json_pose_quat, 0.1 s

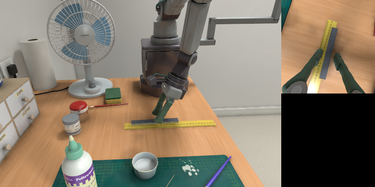R 291 -58 32, 7 -40 -91, -100 -4 -6, 33. Camera 843 -128 405, -89 2 -46, 3 100 -2
{"arm": {"position": [0.291, -0.058, 0.032], "rotation": [0.121, 0.700, -0.683, 0.169], "gripper": 0.033}}

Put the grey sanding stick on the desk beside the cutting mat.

{"arm": {"position": [0.291, -0.058, 0.031], "rotation": [0.121, 0.700, -0.684, 0.168]}}
